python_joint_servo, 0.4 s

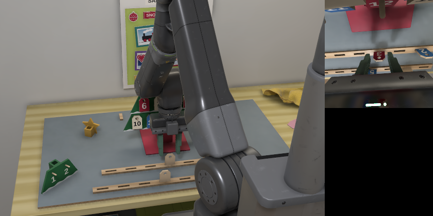R joints -16 42 106 3 39 12, 433 47 60, -12 0 -99, 1 -100 -1, 42. Torso joints 504. Base. Camera -545 274 838, 83 -17 -53, -19 -98 1
arm.servo_j([-0.275, 0.738, 1.847, 0.059, 0.673, 0.217])
arm.gripper.move(0.042)
torso.move(0.504)
base.move(0.000, 0.000, 0.000)

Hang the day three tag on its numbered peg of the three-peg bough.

arm.servo_j([-0.276, 0.782, 1.854, 0.066, 0.620, 0.220])
